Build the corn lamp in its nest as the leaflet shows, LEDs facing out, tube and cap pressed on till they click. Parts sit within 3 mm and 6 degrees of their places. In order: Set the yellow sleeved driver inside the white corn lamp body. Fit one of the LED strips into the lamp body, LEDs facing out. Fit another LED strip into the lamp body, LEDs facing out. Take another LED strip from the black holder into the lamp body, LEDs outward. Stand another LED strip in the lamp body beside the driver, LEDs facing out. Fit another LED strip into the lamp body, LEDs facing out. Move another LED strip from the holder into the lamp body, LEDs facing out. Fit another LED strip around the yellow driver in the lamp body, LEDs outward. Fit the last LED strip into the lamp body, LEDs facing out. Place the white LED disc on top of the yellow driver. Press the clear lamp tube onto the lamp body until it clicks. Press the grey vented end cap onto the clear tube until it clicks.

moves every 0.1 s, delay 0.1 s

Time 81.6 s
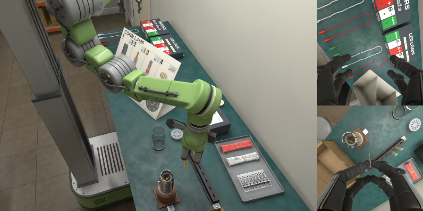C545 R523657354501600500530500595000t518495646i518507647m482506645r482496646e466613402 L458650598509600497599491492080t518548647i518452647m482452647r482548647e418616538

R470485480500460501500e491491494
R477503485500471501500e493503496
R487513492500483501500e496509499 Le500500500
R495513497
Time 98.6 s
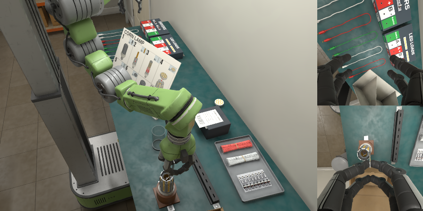C545 R511657346500600499595501531000t518494646i518507646m482506645r482495646e463621399 L458650599509600497599491492080t518548647i518452647m482452647r482548647e418615538

R498507501e498503501
R499504501e499501501
hold
hold
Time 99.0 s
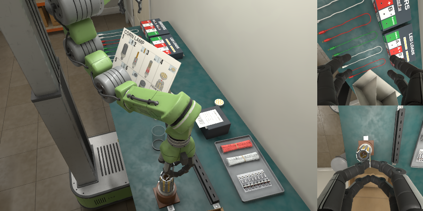C545 R511660346500600499595501531000t518494646i518507646m482506645r482495646e462622400 L458650599509600497599491492080t518548647i518452647m482452647r482548647e418615538

hold
hold
R497508499
R497517499e497508502
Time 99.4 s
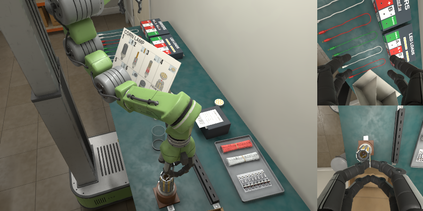C545 R511660346500600499595501531000t518494646i518507646m482506645r482495646e462622400 L458650599509600497599491492080t518548647i518452647m482452647r482548647e418615538

R497527499e496511503
R498531500t500511494i500483491m500483491r500517491
R498528501t500504498i500494497m500494497r500506497
R499517500t500499500i500501500m500501500r500499500
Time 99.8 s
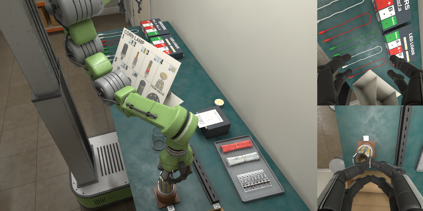C545 R511672345499600500595501531000t518494646i518507646m482506645r482495646e461627401 L458650599509600497599491492080t518548647i518452647m482452647r482548647e418615538

R499508500t500499500i500501500m500501500r500499500
Rt500498500i500502500m500502500r500499500
Rt500498500i500502500m500502500r500498500
Rt500495500i500505500m500505500r500494500
